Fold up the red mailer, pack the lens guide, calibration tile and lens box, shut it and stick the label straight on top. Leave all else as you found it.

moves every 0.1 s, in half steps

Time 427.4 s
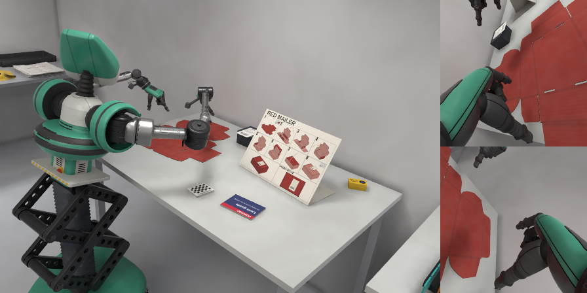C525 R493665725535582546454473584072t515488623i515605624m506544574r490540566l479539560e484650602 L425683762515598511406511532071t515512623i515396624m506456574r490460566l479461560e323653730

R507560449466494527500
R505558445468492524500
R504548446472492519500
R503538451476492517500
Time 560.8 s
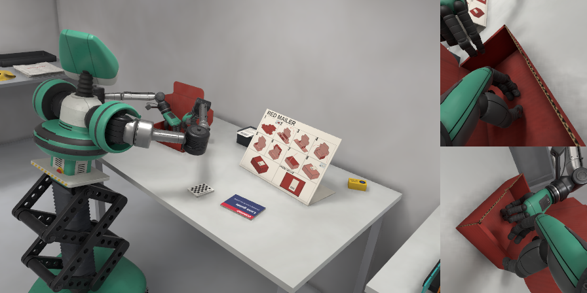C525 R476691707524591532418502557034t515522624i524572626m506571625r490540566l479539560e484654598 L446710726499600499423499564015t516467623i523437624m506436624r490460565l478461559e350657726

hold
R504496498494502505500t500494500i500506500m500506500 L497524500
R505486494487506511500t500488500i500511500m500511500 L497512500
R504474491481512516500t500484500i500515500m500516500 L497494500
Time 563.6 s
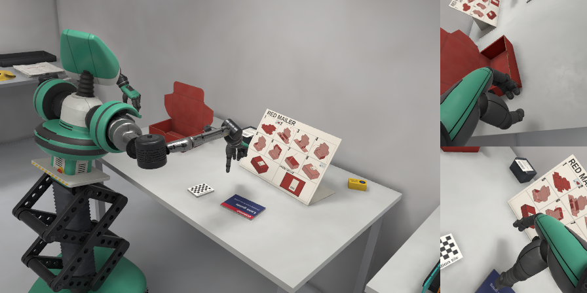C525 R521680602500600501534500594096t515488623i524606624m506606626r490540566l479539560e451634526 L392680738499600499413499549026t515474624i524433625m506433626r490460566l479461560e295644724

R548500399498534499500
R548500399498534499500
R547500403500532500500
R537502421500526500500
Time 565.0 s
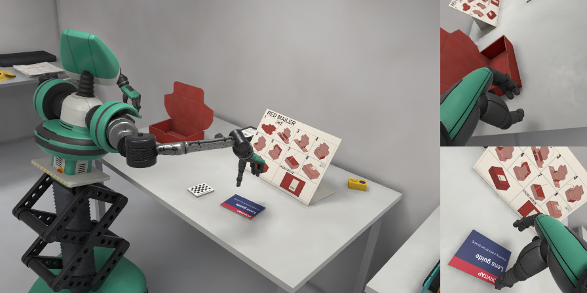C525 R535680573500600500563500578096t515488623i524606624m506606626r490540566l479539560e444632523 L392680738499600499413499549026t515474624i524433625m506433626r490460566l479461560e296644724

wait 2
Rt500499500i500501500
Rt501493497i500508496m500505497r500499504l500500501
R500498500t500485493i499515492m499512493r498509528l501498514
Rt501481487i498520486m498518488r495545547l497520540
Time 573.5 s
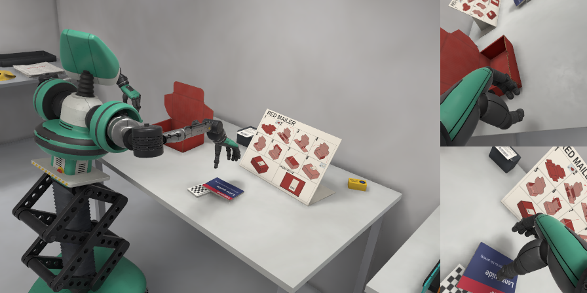C525 R511684616501600500564499577081t515500626i521594627m504599626r487601622l472600605e450625527 L392680738499600499413499549026t515474624i524433625m506433626r490460566l479461560e296644724

R476502540t500493498i500506499m500502500
R493498510t500494498i500505499m500501500
hold
Rt500497500i500502500m500502500r500502500l500501499
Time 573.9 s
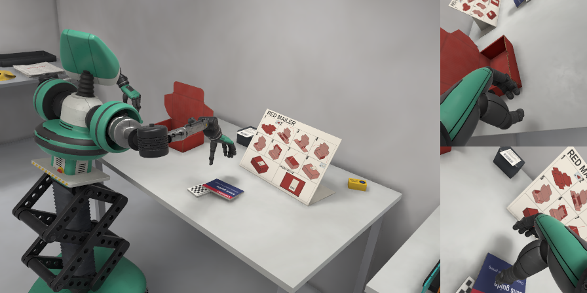C525 R508684621501600501564499577091t515494624i521600626m504600626r488600621l472600604e452626529 L392680738499600499413499549026t515474624i524433625m506433626r490460566l479461560e296644724

R503506492t500492498i500507498m500508499r500507500l500505497
R506512482499500502500t500487495i500512495m500513496r500513497l500510494
R511518468496498502500t500486493i500512494m500513494r500513495l500512492
R515524454495498504500i500512494r500509495l500507495
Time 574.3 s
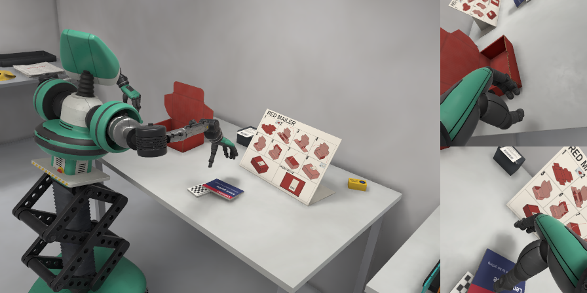C525 R510686618500600500563500577096t515482620i521608623m504612622r487612619l472610598e451625528 L392680738499600499413499549026t515474624i524433625m506433626r490460566l479461560e296644724

R519530447t500496497i500510494l500504497
R519532447496500505500
R517530448496498505500
R518530451495498504500
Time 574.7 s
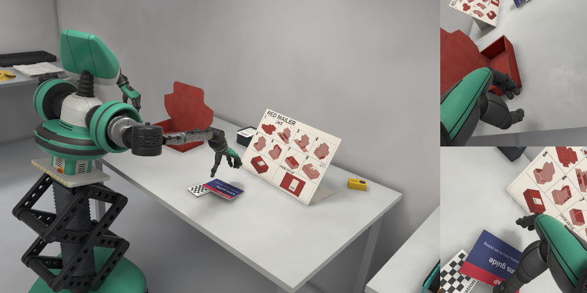C525 R513692608497600497563504578096t515478617i521614620m504616620r487617616l472613596e448624526 L392680738499600499413499549026t515474624i524433625m506433626r490460566l479461560e296644724

R513530465
R507532480
R503532492
R500532497
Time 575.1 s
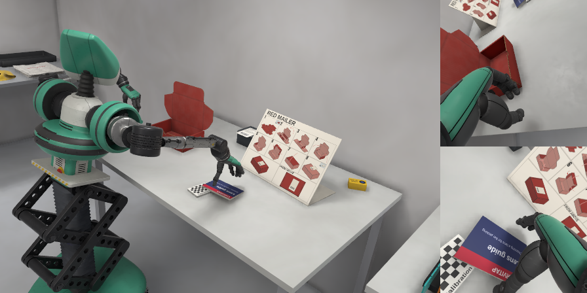C525 R515699601496600495562506578096t515478617i521615620m504616620r487617616l472614595e448625526 L392680738499600499413499549026t515474624i524433625m506433626r490460566l479461560e296644724

R497528500
R499520502
R500510500
R500504500
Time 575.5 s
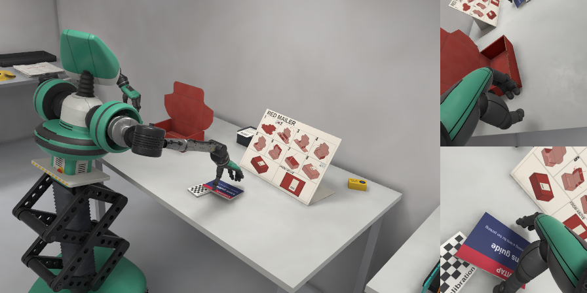C525 R515704601496600495562506578096t515478617i521615620m504616620r487617616l472614595e449625527 L392680738499600499413499549026t515474624i524433625m506433626r490460566l479461560e296644724

hold
hold
R500502500
R500508500
R500514500503500500500
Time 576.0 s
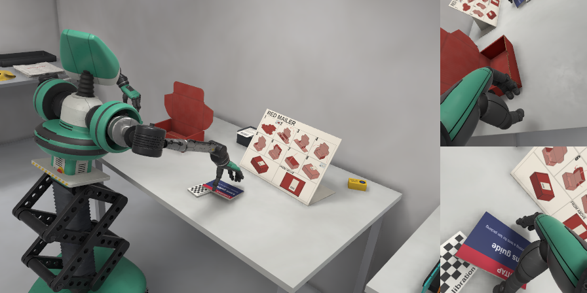C525 R515705602496600495562506578096t515478617i521615620m504616620r487617616l472614595e449625527 L392680738499600499413499549026t515474624i524433625m506433626r490460566l479461560e296644724

R500518500504500498500
R502516501
R502512501502500497500
hold
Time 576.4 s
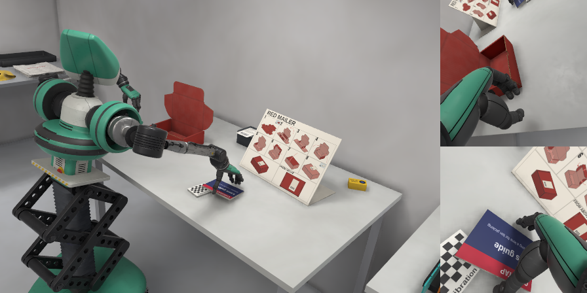C525 R515708602497600497562504578096t515478617i521615620m504616620r487617616l472614595e450626527 L392680738499600499413499549026t515474624i524433625m506433626r490460566l479461560e296644724

hold
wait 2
R498500499
R498506499
R500512500
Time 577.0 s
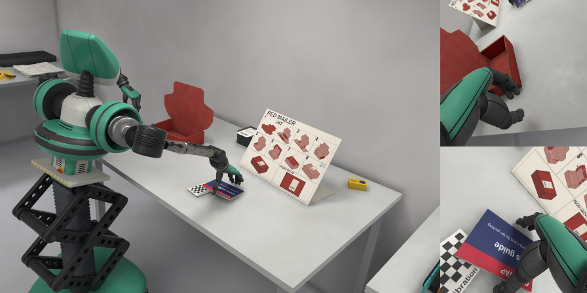C525 R515709602499600498562503578096t515478617i521615620m504616620r487617616l472614595e450626527 L392680738499600499413499549026t515474624i524433625m506433626r490460566l479461560e296644724

R500514500
R500512500
R500510500
R500506500
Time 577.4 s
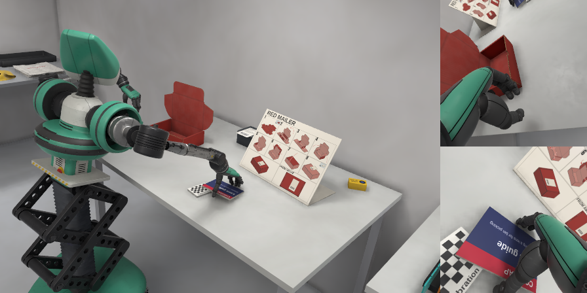C525 R515711602499600498562502578096t515478617i521615620m504616619r487617616l472614595e451626528 L392680738499600499413499549026t515474624i524433625m506433626r490460566l479461560e296644724

hold
R500504500m501501500
hold
hold
R500496500500500500500t500505503i500486505m500495503r500495503l500495504
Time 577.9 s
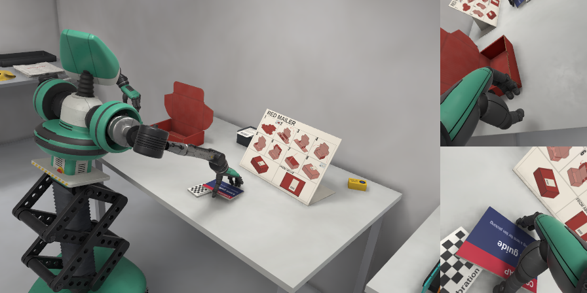C525 R515712602499600498562502578096t515478617i521614620m504616619r487617616l472613596e451626528 L392680738499600499413499549026t515474624i524433625m506433626r490460566l479461560e296644724

R498494499t500511506m500490506r500489506l500490507
R498496499499500502500m500488506r500488505l500490507
R498500499t500505502i500502499m500489503r500489503
Ri500499500m500501499r500495501l500496502
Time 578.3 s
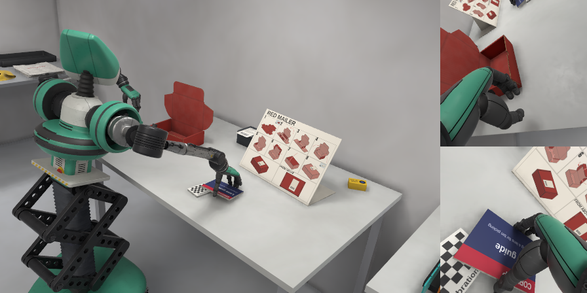C525 R515710602499600499562501578096t515483621i521603625m504607624r487602622l472603603e450626528 L392680738499600499413499549026t515474624i524433625m506433626r490460566l479461560e296644724

Rt500509502i500496501l500498501
Rt500514503i500493502m500502499
Rt500512503m500498500
Rt500510502i500492502r500498500
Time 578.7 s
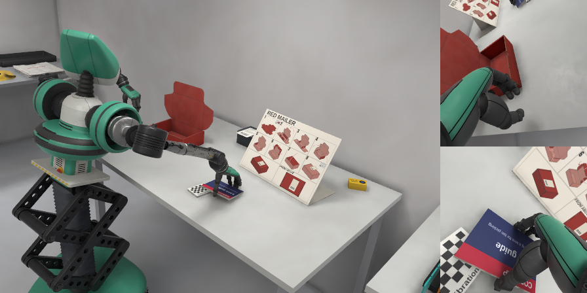C525 R515710602499600498562502578096t515486622i521603625m504608623r487603622l472601604e450626527 L392680738499600499413499549026t515474624i524433625m506433626r490460566l479461560e296644724

hold
Rr500497501
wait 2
R500500500
R500496500
R500488500
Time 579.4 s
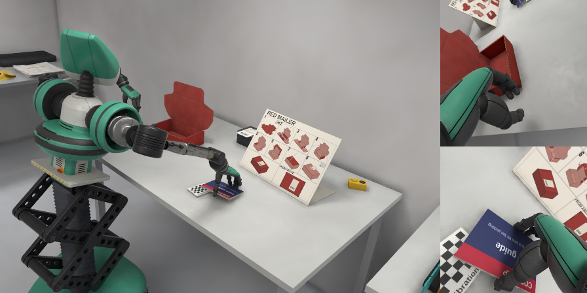C525 R515710602499600498562502578096t515486622i521603625m504607623r487603622l472601604e450626527 L392680738499600499413499549026t515474624i524433625m506433626r490460566l479461560e296644724

R500476500
R500456500t499508502r500500499
R500434500t500508502r500501500
R500412500i500504499r500500499
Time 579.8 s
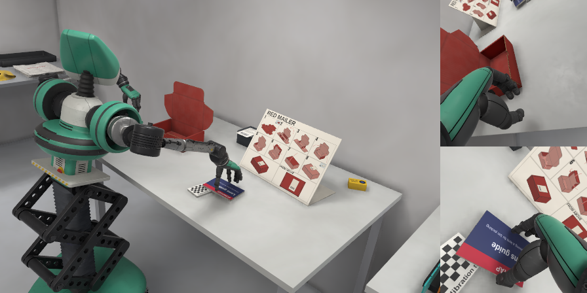C525 R515701602499600498562502578089t515495624i520591628m504607623r487601622l472601604e447624526 L392680738499600499413499549026t515474624i524433625m506433626r490460566l479461560e296644724

R498402503m500499501r500499500l500499501
R493426513t500497500i501509497m500499502l500501500
R495466511m500493502
Rt500501501i501509498m500503499r500501500l500499500
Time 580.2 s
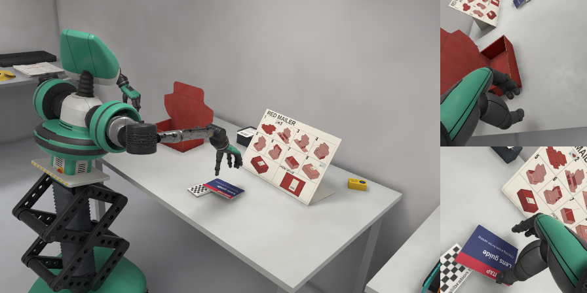C525 R514687603499600498562502578090t515495624i521595627m504605625r487600622l472601604e444623525 L392680738499600499413499549026t515474624i524433625m506433626r490460566l479461560e296644724

Rt500509502i500504499m500502499
R500500500t498495499i500503499m500502500r500494501l499495502
Rt498488496i500505498r499494501l498498501
Rt498486496r498494501l499495502
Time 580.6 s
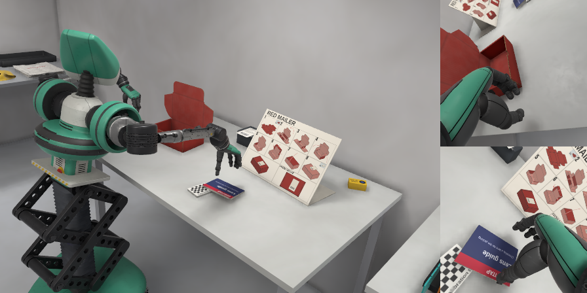C525 R514687603499600498562502578096t514492624i521600626m504606625r487596623l472594608e444623525 L392680738499600499413499549026t515474624i524433625m506433626r490460566l479461560e296644724

Rt499489496i500502500r498494501l499495502
Ri500498501r498494501l499495502
Rt499495498i500498501r498494500l499494502
Rt499498499i500502499r498494500l499494502
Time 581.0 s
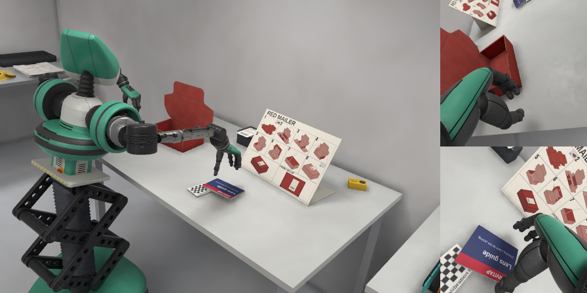C525 R514687604499600498562502578096t513481620i521602626m504606625r484589624l471587610e444623525 L392680738499600499413499549026t515474624i524433625m506433626r490460566l479461560e296644724

Ri500504499r499494500l499494501
Rr500494500l499494501
Ri500503499r501494500l500494501
Rt500501500i500503499r501494500l500494501
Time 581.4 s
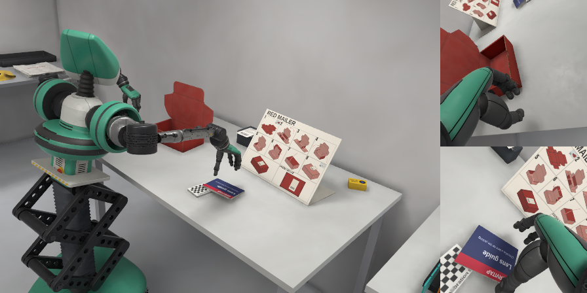C525 R514687604499600498562502578096t512481620i521604625m504606625r484581623l470578612e444623525 L392680738499600499413499549026t515474624i524433625m506433626r490460566l479461560e296644724

Ri500502499r501494499l500494501
Rr501494499l500494500
Rt500495498r503494499l500502500
Rt500496498i500497501r500497501l500495500
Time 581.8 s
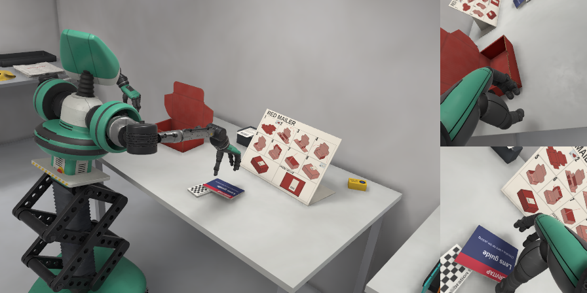C525 R514687604499600498562502578096t512481620i521606624m504606625r486574622l470572613e444623525 L392680738499600499413499549026t515474624i524433625m506433626r490460566l479461560e296644724

Rt500496499i500498501r500494499l500494500
Ri500498501r500494499l500494500
Rr501494499l501495500
Rt499495497i500502499r501494498l502495500
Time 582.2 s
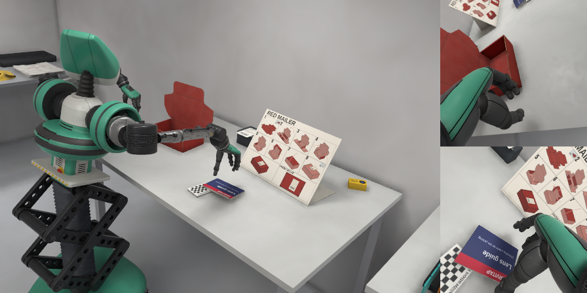C525 R514687604499600498562502578096t512478619i521603625m504606625r486567622l470566613e444623525 L392680738499600499413499549026t515474624i524433625m506433626r490460566l479461560e296644724

Rt499495497r501494498l502495500
Rt500497498r500494498l502495499
Rt500501500i500503499r500495498l502495499
Rt500502501i500503499r501495498l502495499
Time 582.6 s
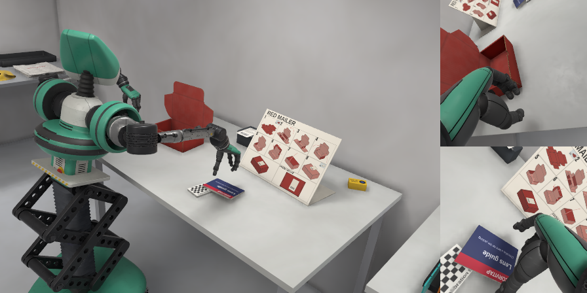C525 R514687604499600498562502578096t511474616i521602625m504606625r487559619l472559612e444623525 L392680738499600499413499549026t515474624i524433625m506433626r490460566l479461560e296644724

Rt500502501r501495498l502495499
Rt500502501i500503499r501495498l502495499
Rr501495497l502495499
R500502500r501495497l502495499
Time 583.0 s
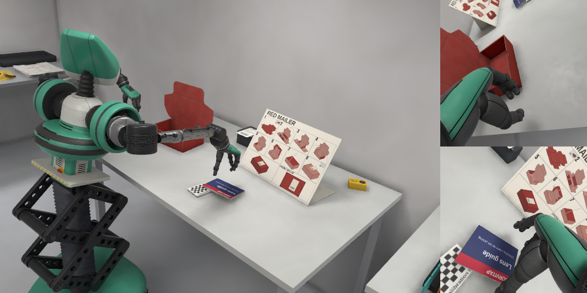C525 R514687604499600498562502578096t511477618i521605625m504606625r488553616l475553611e444623525 L392680738499600499413499549026t515474624i524433625m506433626r490460566l479461560e296644724

R502512501498500499500r500495497l502495498
R503526502497500498500r500495497l502495498
R506542505495500496500r501495497
R509550504495500496500r501495497l502496498
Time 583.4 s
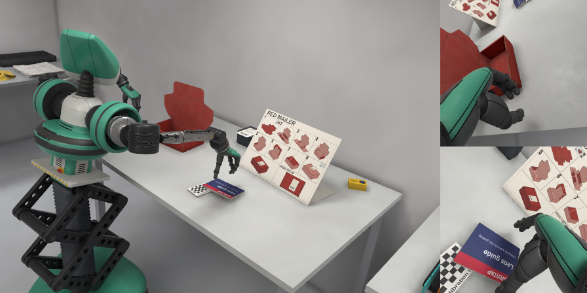C525 R515691604500600496562503578096t511477618i521606624m504606625r488547613l477547609e446623526 L392680738499600499413499549026t515474624i524433625m506433626r490460566l479461560e296644724

R508550503497500498500r501495497
R503544502497500498500r500496497
R502536501r500496497l501498499
R500530500r501496497
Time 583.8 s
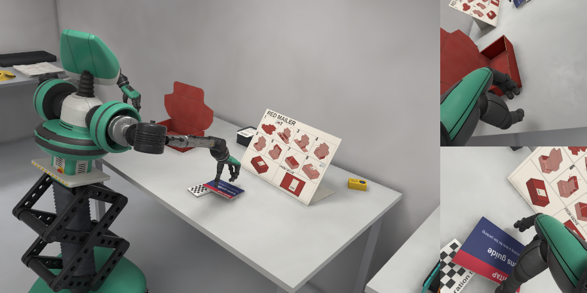C525 R516702604501600493562504578096t511477618i521606624m504606625r489542609l478543607e450623528 L392680738499600499413499549026t515474624i524433625m506433626r490460566l479461560e296644724

R501522498r501496496
R500516500r500496496
Rt499499500r501496496l501500499
Rt497499499r500496496
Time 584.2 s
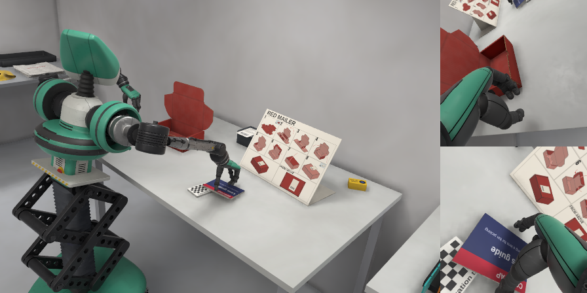C525 R517705604501600493562504578096t511477618i521606624m504606625r490536604l478542606e452624529 L392680738499600499413499549026t515474624i524433625m506433626r490460566l479461560e296644724

Rt498497498r501496496l502499499
Rt501497499r500496496l502498498
Rr501497496
Rr500497496
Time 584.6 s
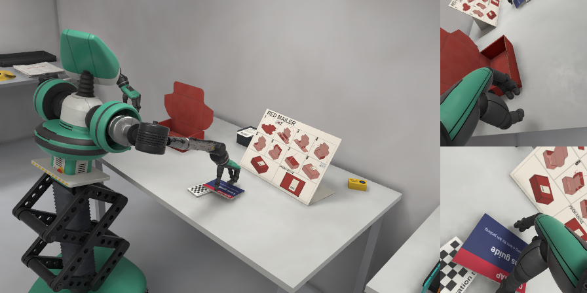C525 R516705604501600493562504578096t511476618i521606624m504606625r491532599l479540604e451624529 L392680738499600499413499549026t515474624i524433625m506433626r490460566l479461560e296644724

R500504500r500497496l502499499
R500512500r500497496l502499499
R498516499r501497496
R498516499r501497496l502500499
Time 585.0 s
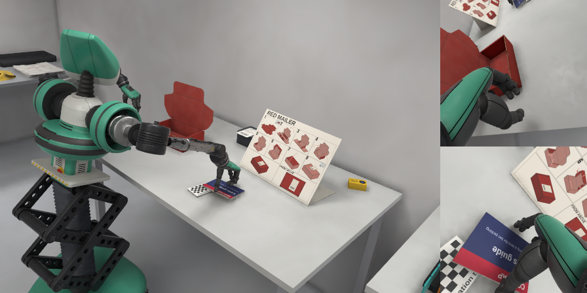C525 R516707604501600493562504578096t511476618i521606624m504606625r491529595l480538603e452624529 L392680738499600499413499549026t515474624i524433625m506433626r490460566l479461560e296644724

R498516499r501497496l502500499
R500516500r500497496l502500499
R500512500r500498496l502500499
R500508500
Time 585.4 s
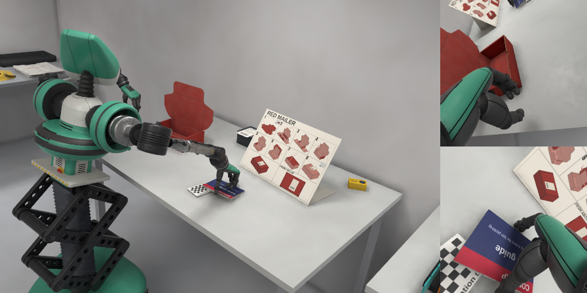C525 R516710604502600494562504578096t511475618i521606624m504605625r491526591l479536600e453625530 L392680738499600499413499549026t515474624i524433625m506433626r490460566l479461560e296644724

Rl502500499
R500502500r500500498
Rr500500498l502500499
R500502500r500500498
Rr500500498l502500499
